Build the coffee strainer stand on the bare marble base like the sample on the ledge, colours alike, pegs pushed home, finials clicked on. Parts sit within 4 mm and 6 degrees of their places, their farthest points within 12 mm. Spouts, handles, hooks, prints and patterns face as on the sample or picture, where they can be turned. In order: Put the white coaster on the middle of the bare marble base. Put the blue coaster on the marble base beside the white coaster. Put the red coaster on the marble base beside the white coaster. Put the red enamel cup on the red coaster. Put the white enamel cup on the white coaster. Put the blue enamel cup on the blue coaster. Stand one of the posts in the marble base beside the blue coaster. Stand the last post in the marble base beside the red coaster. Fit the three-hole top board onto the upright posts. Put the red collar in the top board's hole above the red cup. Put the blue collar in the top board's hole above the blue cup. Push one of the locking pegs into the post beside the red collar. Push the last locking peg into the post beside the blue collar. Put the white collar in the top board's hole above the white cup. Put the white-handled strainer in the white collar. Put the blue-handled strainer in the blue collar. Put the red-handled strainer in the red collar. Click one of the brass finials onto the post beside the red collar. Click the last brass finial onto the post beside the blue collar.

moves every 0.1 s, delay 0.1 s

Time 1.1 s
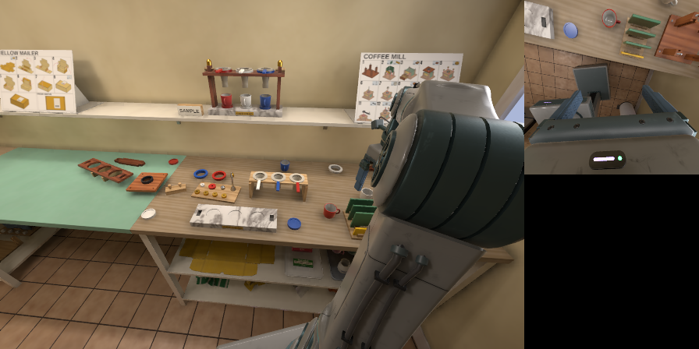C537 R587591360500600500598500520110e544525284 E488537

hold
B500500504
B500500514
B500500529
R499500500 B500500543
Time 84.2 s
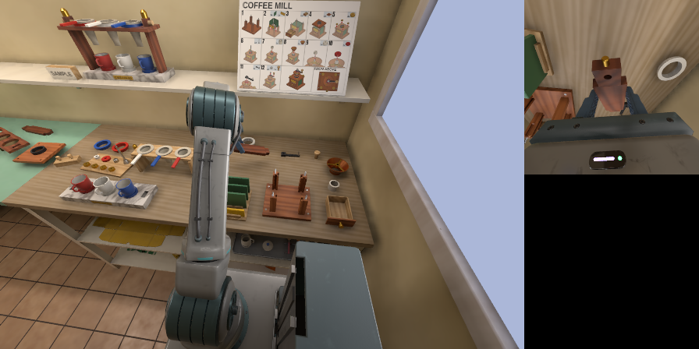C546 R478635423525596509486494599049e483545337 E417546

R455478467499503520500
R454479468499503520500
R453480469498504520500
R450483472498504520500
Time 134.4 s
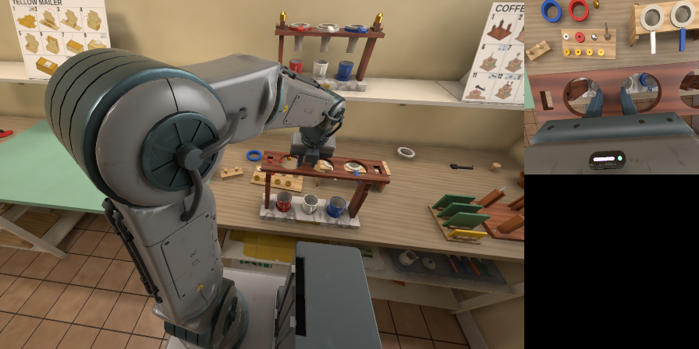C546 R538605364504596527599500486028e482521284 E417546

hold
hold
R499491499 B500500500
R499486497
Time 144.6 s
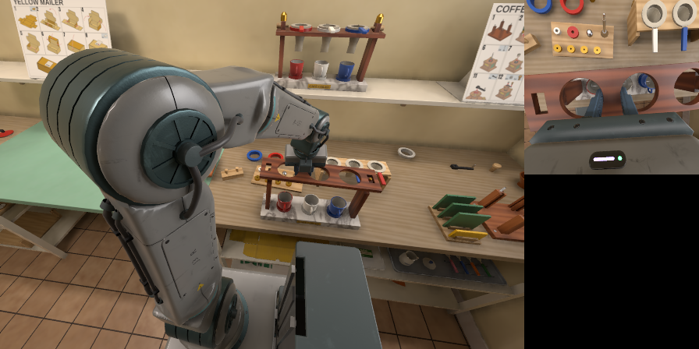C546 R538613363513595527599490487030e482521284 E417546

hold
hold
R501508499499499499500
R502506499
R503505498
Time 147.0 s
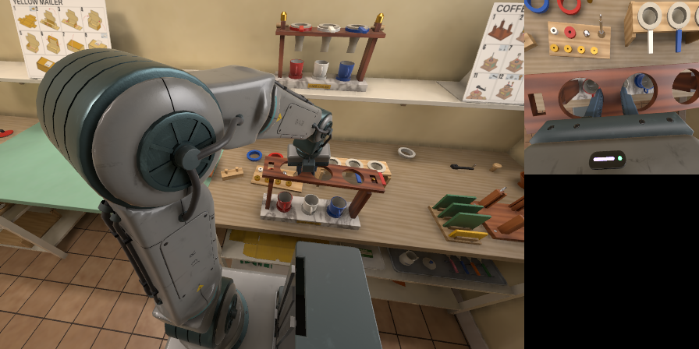C546 R540612362514595528599489488030e482521283 E417546

R506501499499500498500
R506503499499500497500
R503504500499500497500
R501503500499500497500
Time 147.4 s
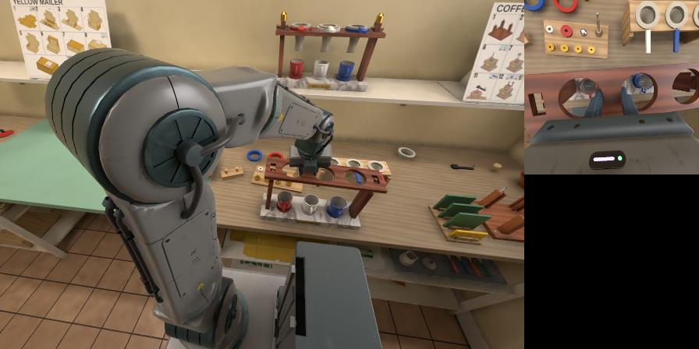C546 R542613362516595527598487488030e482521285 E417546

R500503500499500497500
hold
hold
hold
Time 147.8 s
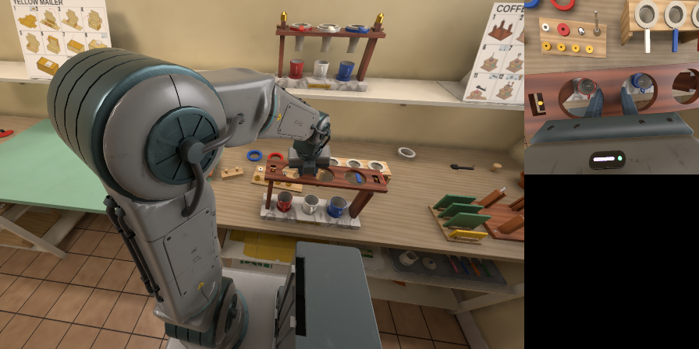C546 R542615362518595526598485488030e482521285 E417546

R501502500500500498500
R501504500
R500506499499500497500
R500505500499500497500
R500505500
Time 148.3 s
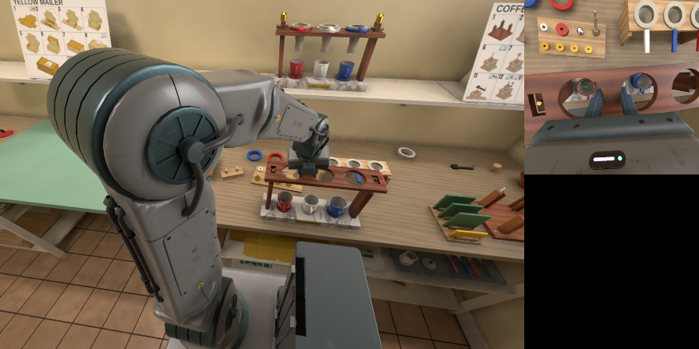C546 R542615363520595526598483488030e482521285 E417546

hold
hold
hold
R500501500
R500498500498500500500
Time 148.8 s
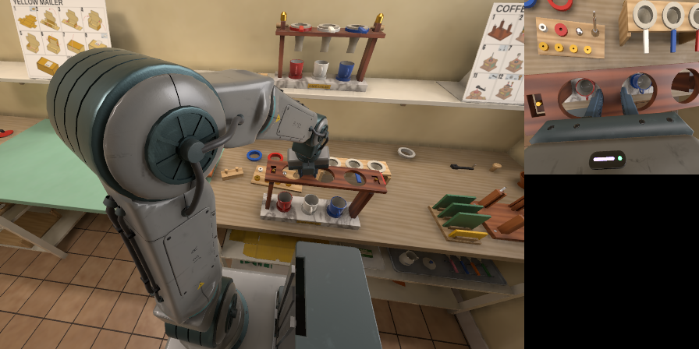C546 R542616363520594526598483488030e482521285 E417546

R501498500
R502498500
hold
hold
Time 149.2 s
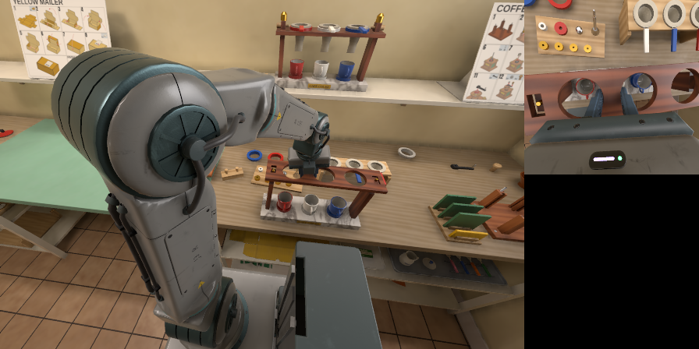C546 R542615362519595525598484488030e482521286 E417546

R501499500
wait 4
R501499500
hold
hold
R501500499500499498500
R500501499500499497500
R500503500
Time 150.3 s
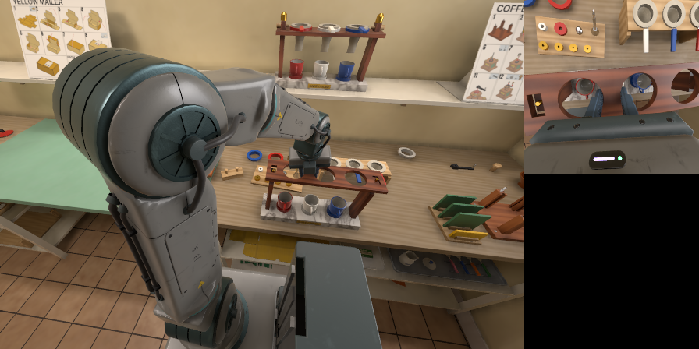C546 R543615362519595525598483488030e482521286 E417546

R500504501500500496500
hold
hold
hold
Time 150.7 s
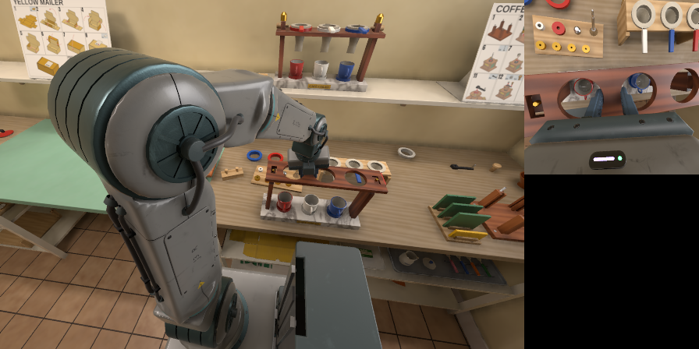C546 R543616363522594525597481488030e482521286 E417546

R500502500
R500500500
R501498500500500500500
R501496500
R500496500
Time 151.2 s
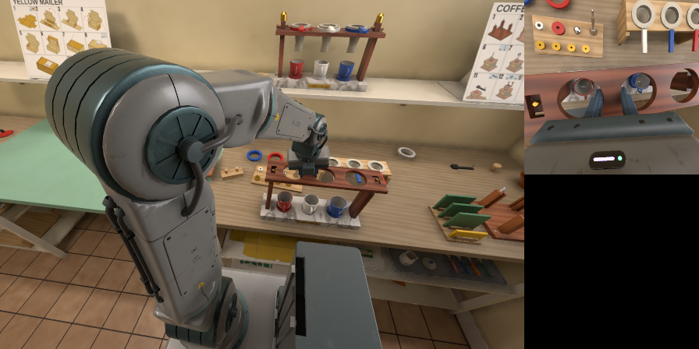C546 R543615362521594525597481488030e482521285 E417546

R499497500499500499500
R499499500499500498500
R500501500
hold
